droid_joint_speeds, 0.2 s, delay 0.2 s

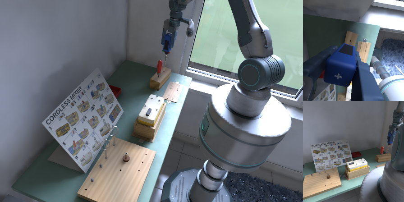R joints 51 42 89 -1 49 -124, 417 -476 1053, -1 0 -100, -96 29 1, 41. Torso joints 320. Base. Camera 351 767 1661, 8 -75 -66, -97 -20 10

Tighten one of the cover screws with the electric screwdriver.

[-0.12, -0.37, 0.18, 0.01, 0.18, 0.38, 0.65, 0.000, 0.000, 0.000, 0.00]
